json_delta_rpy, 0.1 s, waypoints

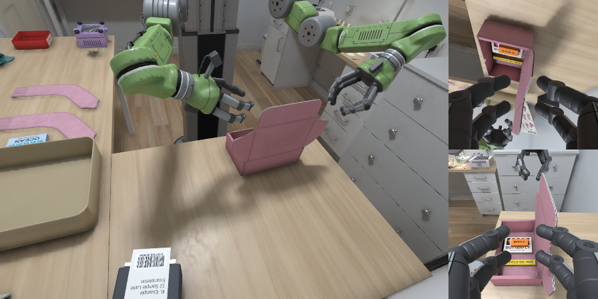R 559 -141 247, -1 90 -44, 100 1 0, 31, tips 18 -23 147, 18 23 147, -18 23 147, -18 -24 147. L 593 167 217, 0 -68 -74, 98 14 -13, 31, tips 18 23 146, 18 -23 146, -18 -24 146, -18 23 146. Base. Camera 976 -377 566, -63 31 -71, 36 93 8

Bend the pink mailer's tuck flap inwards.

{"right": {"position": {"x": 36.8, "y": 3.2, "z": 14.1}, "rotation": {"roll": -0.6, "pitch": -0.6, "yaw": 0.3}, "thumb": {"thumb_x": 0.0, "thumb_y": 0.7, "thumb_z": 0.0}, "index": {"index_x": 0.0, "index_y": 0.0, "index_z": -0.1}, "middle": {"middle_x": 0.0, "middle_y": -0.2, "middle_z": -0.1}, "ring": {"ring_x": 0.0, "ring_y": 0.7, "ring_z": -0.1}}, "left": {"position": {"x": 10.3, "y": -1.6, "z": 2.5}, "rotation": {"roll": -1.6, "pitch": -4.9, "yaw": -6.1}, "grip": 0.25, "thumb": {"thumb_x": 0.0, "thumb_y": -0.2, "thumb_z": 0.0}, "index": {"index_x": 0.0, "index_y": 0.1, "index_z": 0.1}, "middle": {"middle_x": 0.0, "middle_y": -0.4, "middle_z": 0.0}, "ring": {"ring_x": 0.0, "ring_y": 0.3, "ring_z": -0.1}}, "base": {"forward": 0.5, "left": -0.7, "turn_left": 0.0}}
